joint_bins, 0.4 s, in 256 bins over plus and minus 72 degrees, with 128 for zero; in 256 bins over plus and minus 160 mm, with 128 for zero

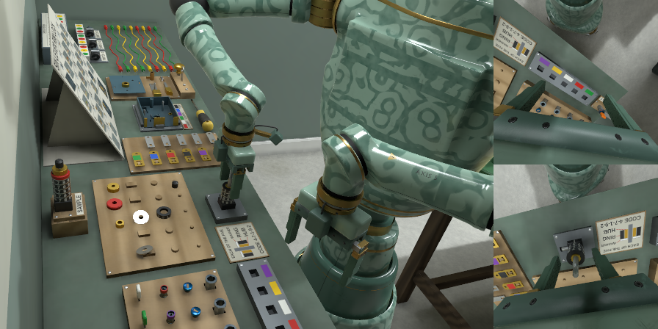R joints 85 51 -116 127 86 -81 130, 319 -212 66, 0 -1 -100, 39 92 -1, 60. L joints 85 29 -96 109 109 -99 111, 407 91 145, 0 0 -100, 1 100 0, 110. Torso joints 379. Base. Camera 935 341 688, -64 -53 -56, -71 69 15

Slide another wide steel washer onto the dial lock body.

130 128 129 124 132 129 122 143 128 128 128 128 128 128 128 255 128 128 128 128
